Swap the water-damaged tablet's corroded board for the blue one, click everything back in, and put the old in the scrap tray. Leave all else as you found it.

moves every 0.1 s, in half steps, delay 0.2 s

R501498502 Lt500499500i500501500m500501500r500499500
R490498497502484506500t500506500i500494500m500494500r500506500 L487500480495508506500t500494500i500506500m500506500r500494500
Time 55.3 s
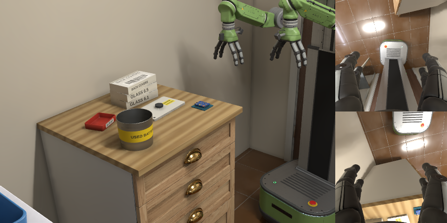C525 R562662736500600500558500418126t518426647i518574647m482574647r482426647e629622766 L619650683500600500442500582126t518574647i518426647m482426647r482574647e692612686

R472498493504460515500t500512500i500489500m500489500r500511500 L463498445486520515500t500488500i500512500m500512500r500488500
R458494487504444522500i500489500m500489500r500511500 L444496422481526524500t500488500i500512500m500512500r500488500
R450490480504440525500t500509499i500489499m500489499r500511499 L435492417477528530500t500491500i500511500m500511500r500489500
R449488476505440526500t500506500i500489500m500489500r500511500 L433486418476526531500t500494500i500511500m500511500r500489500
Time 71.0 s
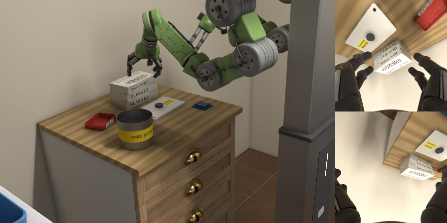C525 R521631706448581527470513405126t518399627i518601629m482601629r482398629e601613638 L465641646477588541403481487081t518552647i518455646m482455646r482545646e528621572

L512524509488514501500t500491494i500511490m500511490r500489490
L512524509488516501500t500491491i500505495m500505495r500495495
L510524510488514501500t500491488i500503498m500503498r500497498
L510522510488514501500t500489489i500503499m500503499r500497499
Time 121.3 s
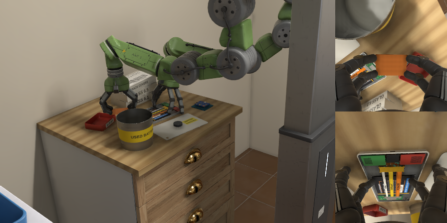C525 R483685655478596482563500423126t519411638i518590639m482548646r482454646e570633644 L439670613501600500401501487055t518536634i518465633m482465632r482535633e505616578

Re504504495 L443506448500462500500e463498488
L444510449500460500500
L451516455498460501500
L461522464498460501500
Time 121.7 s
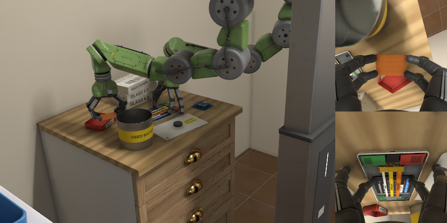C525 R483685655478596482563500423126t519411638i518590639m482548646r482454646e570633644 L427671602501600500410501457055t518536634i518465633m482465632r482535633e498615575

L471530474498464501500
L482544483498478501500
L490558493500492500500
L496564498
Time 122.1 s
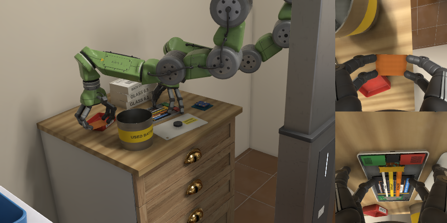C525 R483685655478596482563500423126t519411638i518590639m482548646r482454646e570633644 L421677596501600500423500436055t518536634i518465633m482465632r482535633e494615574

L498560501
L500540503
L498520501
hold
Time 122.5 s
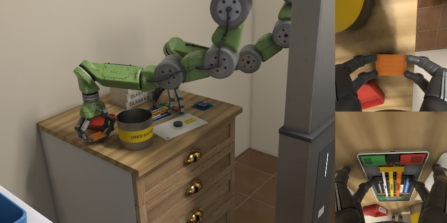C525 R483685655478596482563500423126t519411638i518590639m482548646r482455646e570633644 L420688595501600500423501436055t518536634i518465633m482465632r482535633e493619574

L500504500
hold
hold
Lt500496501i500507499m500507499r500493499
Lt500499506i500502504m500502505r500498504
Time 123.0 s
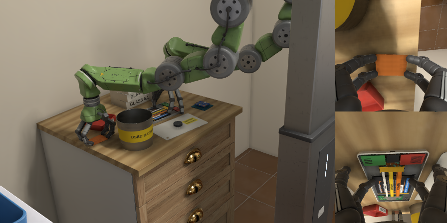C525 R483685655478596482563500423126t519411638i518590639m482548646r482455646e570633644 L420689595500600500423500436055t518536634i518465633m482465632r482535633e493619574

Lt500503509i500496510m500496510r500504509
Lt500506509i500493510m500493511r500507510
Lt500508507i500492509m500492509r500508509
Lt500508503i500491506m500491506r500508506
Lt500504500i500491504m500491504
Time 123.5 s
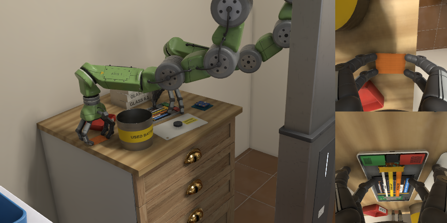C525 R484685655478596482563500423126t519411638i518590639m482547646r482453646e570633644 L420687595500600500423500436056t518536641i518463641m482463641r482538641e493619574

Lt500499498i500491503m500491503r500508503
Lt500499500i500490502m500491502r500509502
Lt500501501m500491501r500510501
L504522502i500490501m500491501r500511501
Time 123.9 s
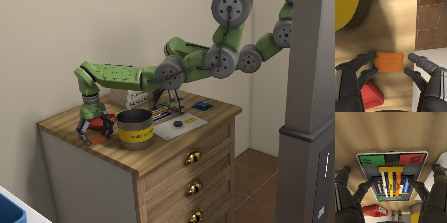C525 R484685655478596482563500423126t519411638i518590639m482546646r482453646e570633644 L420686595500600501423500436063t519540642i518461645m482460645r482538645e493618574

L504516502t500501501i500490501m500491500r500511500
L504498502i500490500m500492500r500510500
L501474502
L497462502m500498499r500504499
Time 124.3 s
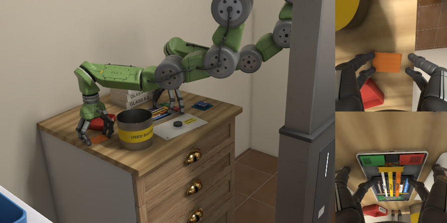C525 R484685655478596482563500423126t519411638i518590639m482547646r482454646e570633644 L420686595501600500423501436072t519542644i518454646m482453646r482545645e493618574

L498474501i500503499m500503499r500496499
Li500507499m500506499r500493499
L498500501i500507499m500506499
hold
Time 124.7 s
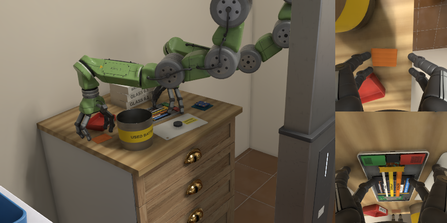C525 R483685655478596482563500423126t519411638i518590639m482548646r482454646e570633644 L421681596501600500423501436073t519542644i518453645m482454645r482546644e494617574

R506524498 L506502508t500495494i500507493m500507493r500493493
R506512498 L522502523t500491489i500512486m500512486r500488486
R503502498 L534500535502500499500t500488488i500512488m500512488r500488488
R499492496m500499499r500501500 L537500540i500511492m500511492r500489492
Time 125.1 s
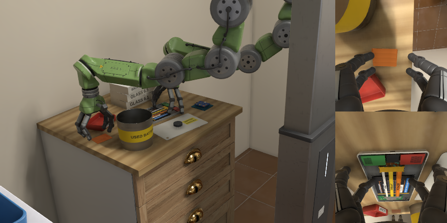C525 R484685655478596482563500423126t519411638i518590639m482547647r482454646e570633644 L421681596501600500423501436062t518539641i518461641m482461641r482539641e495617574

R490492487 L539498538502500499500t500495496i500510498m500510498r500490498
R478496477503498500500m500503498 L540498537502500499500i500510499m500511499r500489499
R479506476m500502500 L542498536503500498500t500498499i500512500m500512500r500488500
R490510487 L542500536t500494500i500505500m500505500r500495500
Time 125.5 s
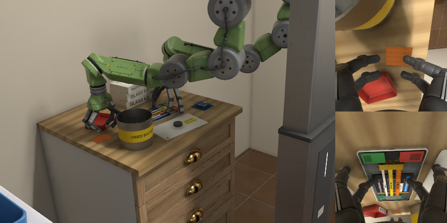C525 R481684652480597483564500423126t519411638i518590639m482545646r482454646e568632643 L429681606501600501423502436036t519528631i518476631m482476631r482523631e501618576

R502514496 L540500537t500490500i500505500m500505500r500495500
R503516500 L542500539500500497500t500496500i500501499m500501499r500499499
R503522500m500501501r500500501 L539500538502500496500t500494497i500513494m500513494r500487494
R504526499m500500502 L539502538t500500499i500502500m500502500r500499500
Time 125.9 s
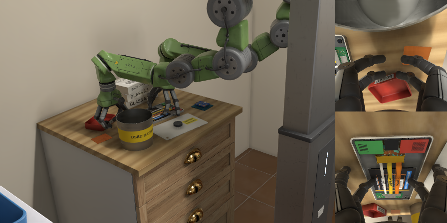C525 R479685651479596483564500423126t519411638i518590639m482546646r482454646e567632643 L438680613502600502423503436021t519520631i518483631m482483631r482516631e505618577

R504528499m500499503r500498502 L536502538t500495500m500500501
Rm500498504r500497502 L536502538503500498500t500499500i500499501m500499501r500501501
Rm500496504r500495502 L536502538t500489495i500515491m500515491r500485491
R508530497 L540500543t500498501i500499501m500498501r500501501
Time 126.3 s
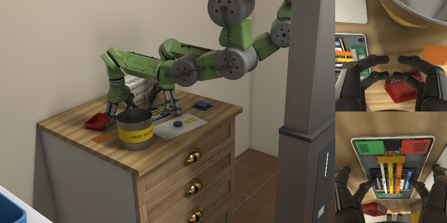C525 R479685651478596482564500423126t519411638i518590639m482548647r482456647e566632643 L446681621504600503423505436015t519517630i518486630m482487630r482514630e509619579

L544502545500500497500
L544504545502500496500i500490505
L538508541
L530510533503500498500
